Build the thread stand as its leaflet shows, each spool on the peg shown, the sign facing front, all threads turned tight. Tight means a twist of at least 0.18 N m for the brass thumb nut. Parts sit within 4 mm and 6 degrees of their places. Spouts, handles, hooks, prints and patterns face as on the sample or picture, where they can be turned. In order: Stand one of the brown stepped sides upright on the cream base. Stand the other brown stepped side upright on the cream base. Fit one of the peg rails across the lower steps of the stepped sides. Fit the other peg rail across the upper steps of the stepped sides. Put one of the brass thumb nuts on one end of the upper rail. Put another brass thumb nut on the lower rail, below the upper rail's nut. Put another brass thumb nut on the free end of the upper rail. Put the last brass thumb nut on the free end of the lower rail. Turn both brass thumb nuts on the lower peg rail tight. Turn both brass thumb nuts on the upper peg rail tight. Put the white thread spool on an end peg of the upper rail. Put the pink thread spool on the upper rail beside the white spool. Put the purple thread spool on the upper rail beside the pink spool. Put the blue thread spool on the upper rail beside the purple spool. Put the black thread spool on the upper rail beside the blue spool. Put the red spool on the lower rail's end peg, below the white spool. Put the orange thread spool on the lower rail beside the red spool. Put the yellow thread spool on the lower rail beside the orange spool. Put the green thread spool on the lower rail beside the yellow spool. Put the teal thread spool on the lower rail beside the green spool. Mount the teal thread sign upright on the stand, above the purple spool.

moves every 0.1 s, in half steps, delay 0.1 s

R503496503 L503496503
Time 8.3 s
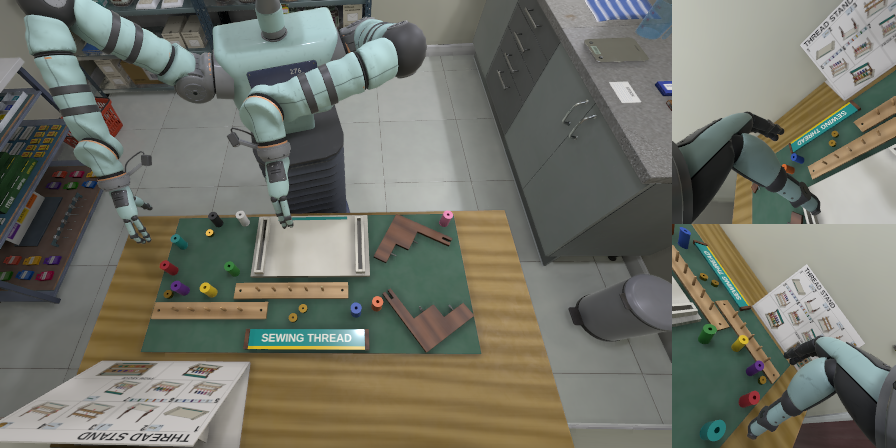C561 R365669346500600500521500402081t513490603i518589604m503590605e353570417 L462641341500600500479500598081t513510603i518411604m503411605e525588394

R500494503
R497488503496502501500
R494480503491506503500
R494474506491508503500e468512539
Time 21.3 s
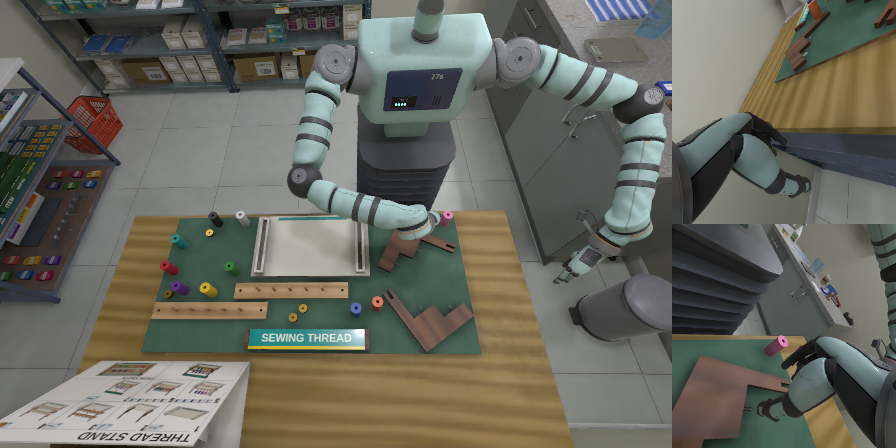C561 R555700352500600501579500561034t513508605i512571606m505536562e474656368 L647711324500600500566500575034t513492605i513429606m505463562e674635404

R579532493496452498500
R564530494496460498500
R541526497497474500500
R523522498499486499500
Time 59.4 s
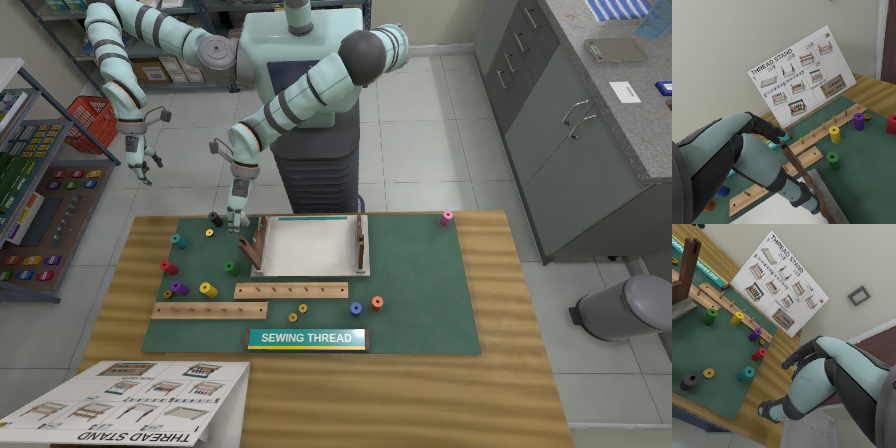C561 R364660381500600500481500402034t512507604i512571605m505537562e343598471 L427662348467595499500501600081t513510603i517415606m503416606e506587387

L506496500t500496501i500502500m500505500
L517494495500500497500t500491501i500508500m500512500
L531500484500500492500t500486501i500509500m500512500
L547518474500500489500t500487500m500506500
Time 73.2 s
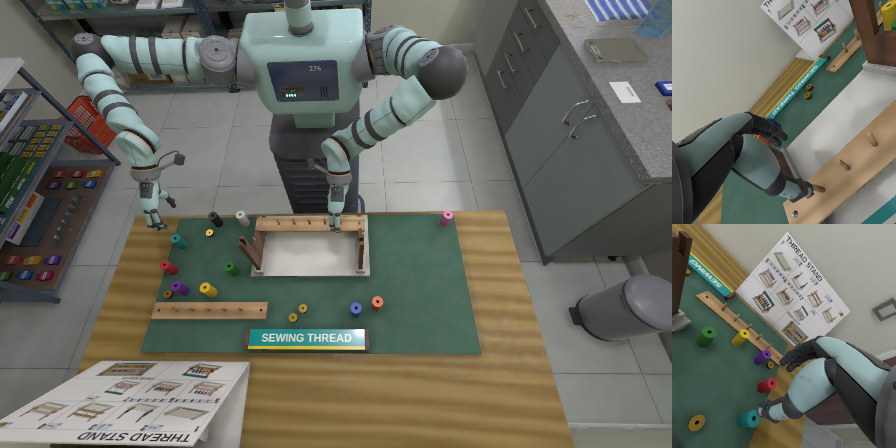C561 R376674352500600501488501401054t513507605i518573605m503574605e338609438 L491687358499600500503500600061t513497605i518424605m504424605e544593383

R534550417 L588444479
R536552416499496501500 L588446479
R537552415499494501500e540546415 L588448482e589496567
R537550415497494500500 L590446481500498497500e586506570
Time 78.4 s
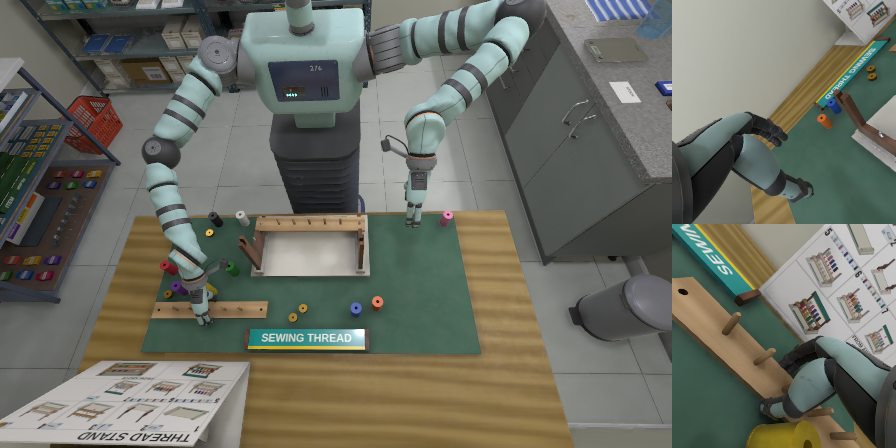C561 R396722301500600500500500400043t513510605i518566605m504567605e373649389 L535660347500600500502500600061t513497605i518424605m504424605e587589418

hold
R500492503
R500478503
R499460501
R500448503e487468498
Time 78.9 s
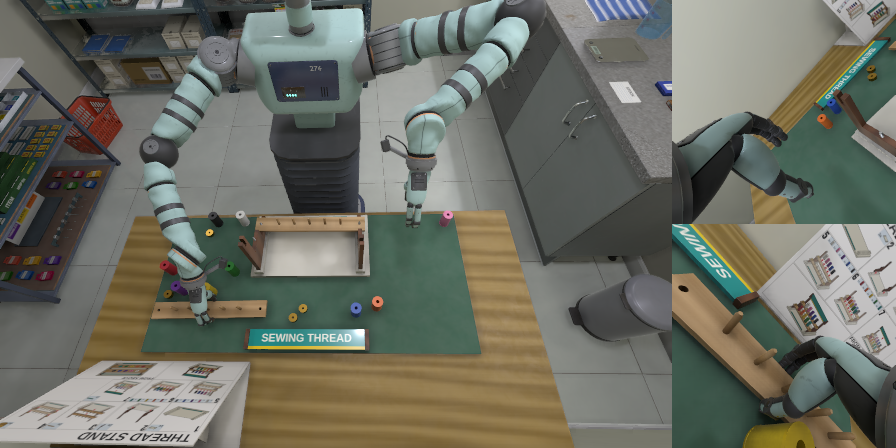C561 R396719301500600500500500400043t513511605i518566605m504567605e372648390 L535660347500600500502500600061t513497605i518424605m504424605e587589418

R500434503
R498422504
R500412503
R500402503
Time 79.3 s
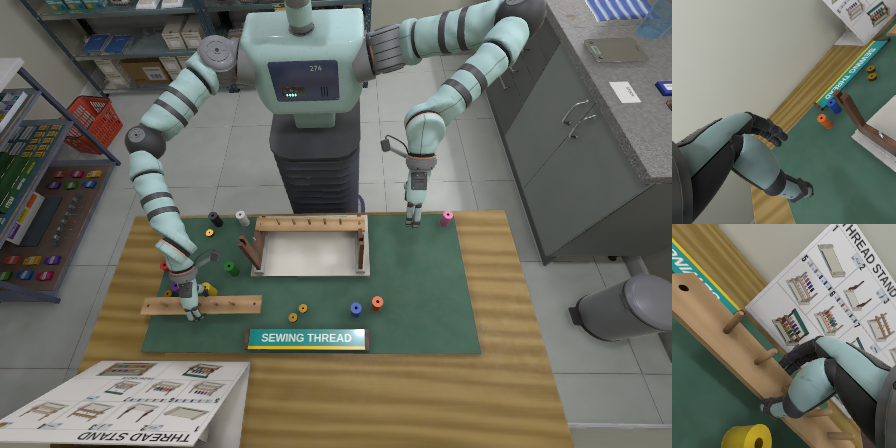C561 R396705302500600499500499400043t513511605i518566605m504567605e368640390 L535660347500600500502500600061t513497605i518424605m504424605e587589418

R500396503
R501394501
R510394507e496444501
R521398516
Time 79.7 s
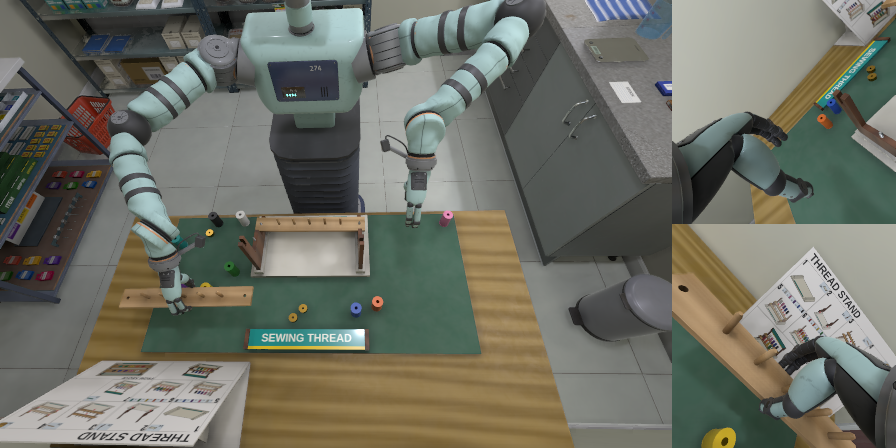C561 R396682302500600499499499400043t513511605i518566605m504567605e364629392 L535660347500600500502500600061t513497605i518424605m504424605e587589418

R540412528
R563432540
R577454548501500501500
R585476554
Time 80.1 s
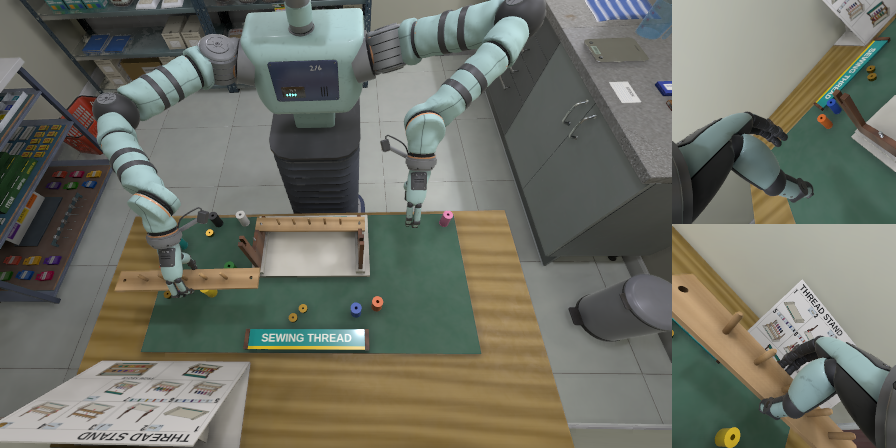C561 R407666308500600499499499400043t513511605i518566605m504567605e363618393 L535660347500600500502500600061t513497605i518424605m504424605e587589418

R589486556
R592490556
R591490557
R589488556e541474480
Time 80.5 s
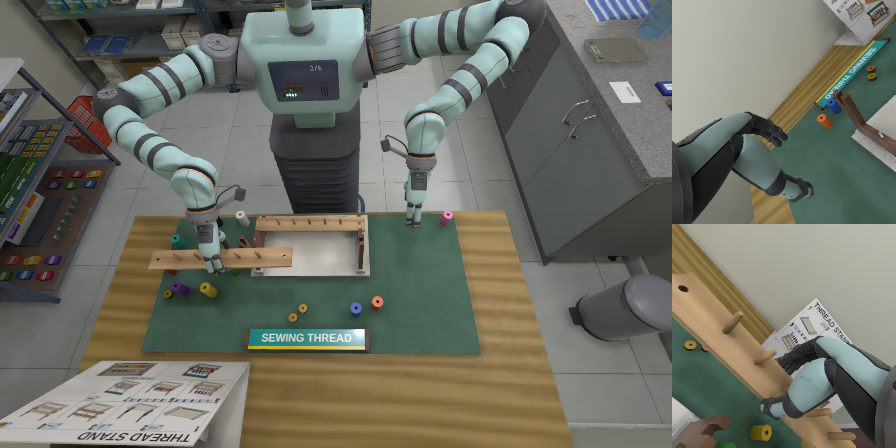C561 R427663320499600499499499400043t513511605i518566605m504567605e367614391 L535660347500600500502500600061t513497605i518424605m504424605e587589418

R588488557501500501500e547472477
R588488557
R588488557
R588492557500500500500
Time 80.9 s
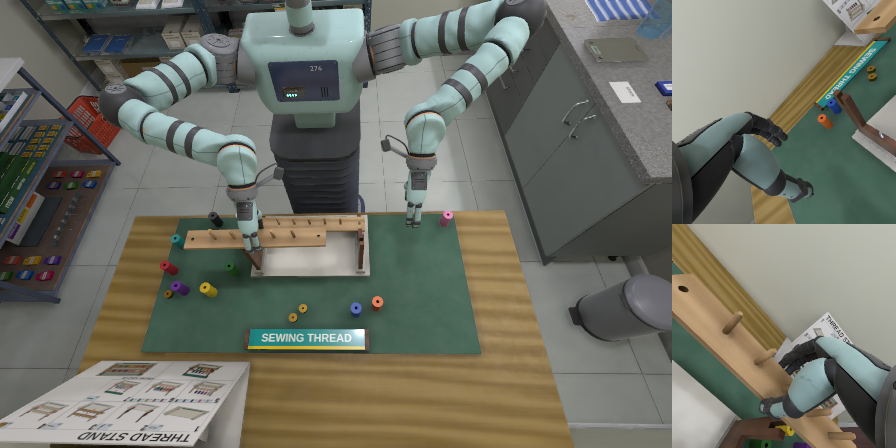C561 R446661332499600500499500400043t513511605i518566605m504567605e377608386 L535660347500600500502500600061t513497605i518424605m504424605e587589418

R585498554
R581516553
R567542544501500501500
R546566531
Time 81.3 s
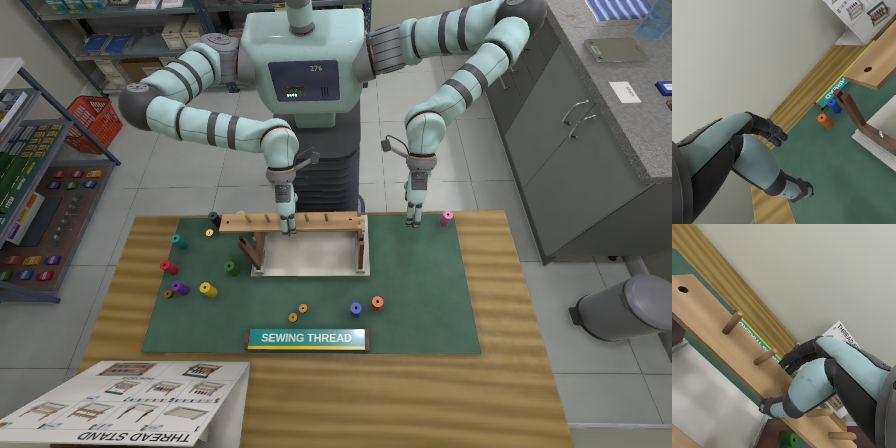C561 R465664344498600500499500400043t513511605i518566605m504567605e391605381 L535660347500600500502500600061t513497605i518424605m504424605e587589418

R524576519
R505572509
R497562503
R497550503
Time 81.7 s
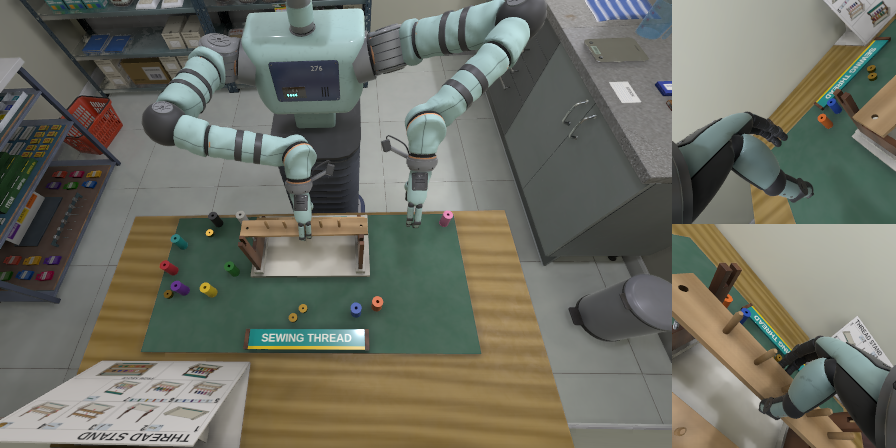C561 R470681347497600500499500400043t513511605i518566605m504567605e399613378 L535660347500600500502500600061t513497605i518424605m504424605e586589418

R498536504t502522496
R500524503
R499514501
hold
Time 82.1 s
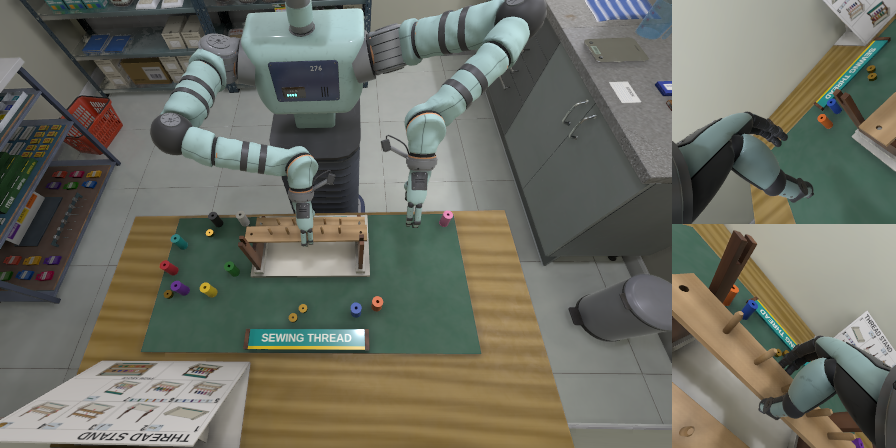C561 R470689347497600500499500400043t513511605i518566605m504567605e401620377 L535660347500600500502500600061t513497605i518424605m504424605e587589418

hold
R497496503
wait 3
R496496501
hold
hold
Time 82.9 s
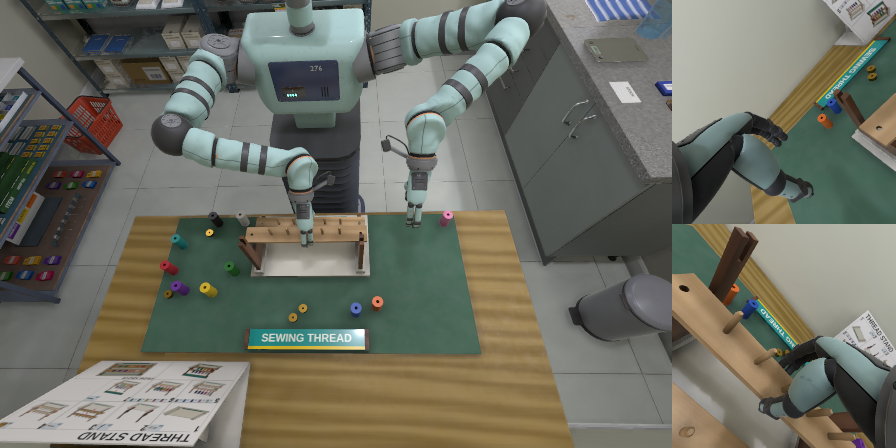C561 R470689347498600500499500400043t513511605i518566605m504567605e400620377 L535660347500600500502500600061t513497605i518424605m504424605e587589418

hold
hold
R499500501
R499504501
R499506501
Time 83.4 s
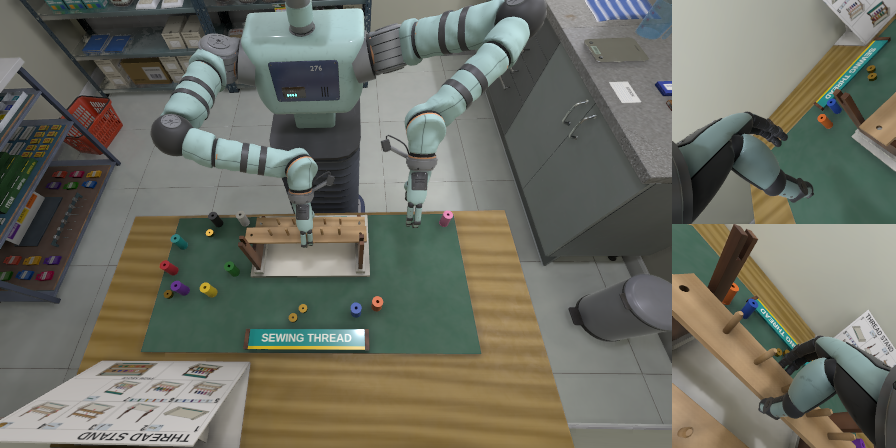C561 R470690346498600500499500400043t513511605i518566605m504567605e400621377 L535660347500600500502500600061t513497605i518424605m504424605e587589418

R499506501
R497506503
R498504504
R500504503
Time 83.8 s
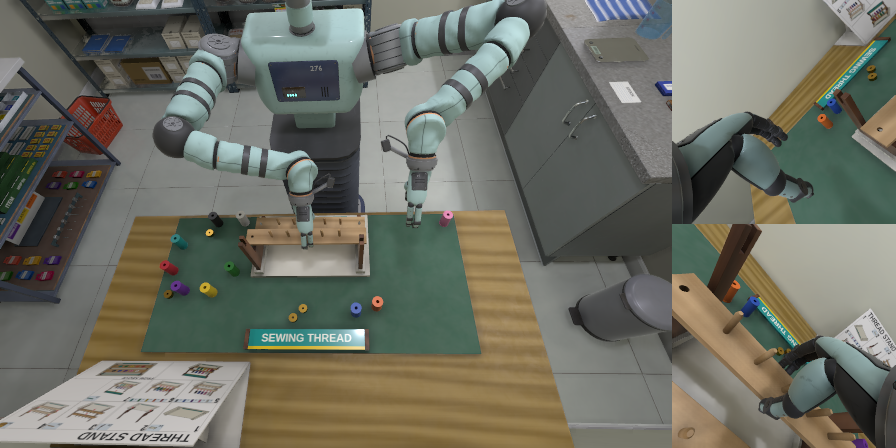C561 R470692346498600500499500400043t513511605i518566605m504567605e400622377 L535660347500600500502500600061t513497605i518424605m504424605e587589418

R499504501
R497504503
R497504503
R497506503
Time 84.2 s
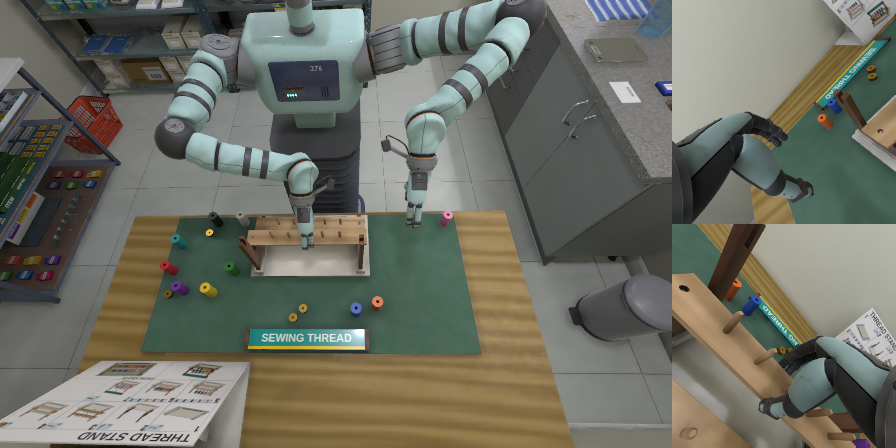C561 R470693346498600500499500400043t513511605i518566605m504567605e401623376 L535660347500600500502500600061t513497605i518424605m504424605e587589418

R497506503
R500504503
R500504503499500501500
R497504503
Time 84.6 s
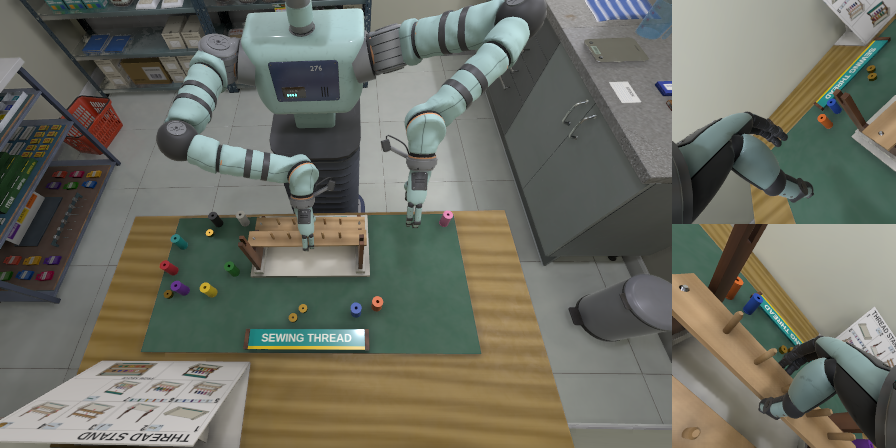C561 R470695346497600500499500400043t513511605i518566605m504567605e401625376 L535660347500600500502500600061t513497605i518424605m504424605e587589418

R497502503
R499500501
hold
hold
R499498501500502500500t501517498i499489499m500494499
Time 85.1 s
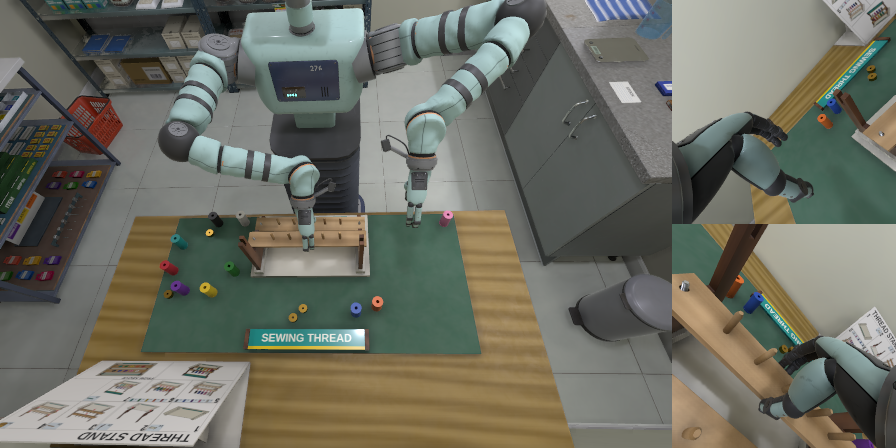C561 R470696346497600500499500400043t513511605i518566605m504567605e402625376 L535660347500600500502500600061t513497605i518424605m504424605e587589418

Rt500506500i500496500m500498500
R497496503t500499500i500501500m500501500
R497496503500498500500t500499500i500501500m500501500
Rt500499500i500502500m500502500
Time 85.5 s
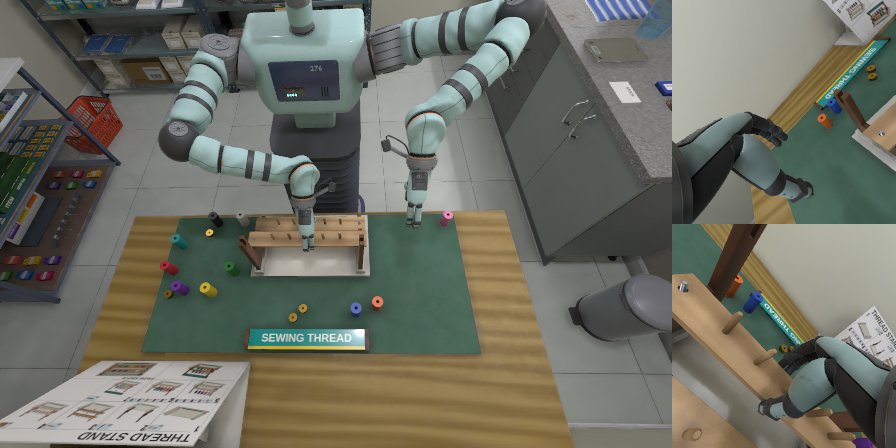C561 R470696346497600500499500400046t513509605i518567606m504568606e402625376 L535660347500600500502500600061t513497605i518424605m504424605e587589418

Rt500498500i500502500m500503500
Rt500495500i500507500m500506500
Rt500494500i500508500m500507500
Rt500496500i500506500
